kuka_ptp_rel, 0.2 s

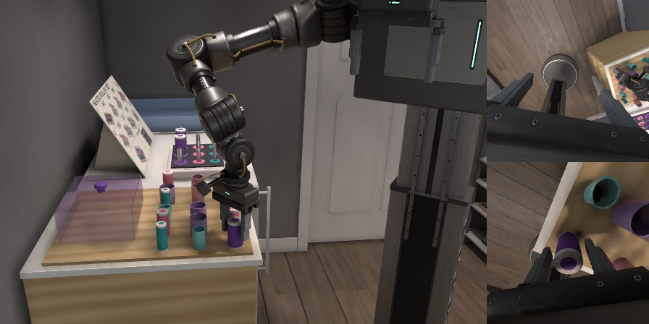R joints 67 53 -100 110 -68 -22 157, 399 -349 51, 0 0 -100, -21 -98 0, 55. L joints 146 -5 -125 97 -41 50 -163, 458 -7 480, 0 0 -100, 0 -100 0, 110. Torso joints 893. Base. Camera 1235 196 622, -79 -49 -37, -53 85 0

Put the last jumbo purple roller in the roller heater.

R: PTP_REL {A1 -0.22, A2 -0.33, A3 -0.03, A4 -0.74, A5 0.04, A6 0.33, A7 -0.32}
R: GRIP(15.1)
L: PTP_REL {A1 -0.09, A2 -0.07, A3 -0.12, A4 -0.20, A5 0.01, A6 0.08, A7 -0.14}
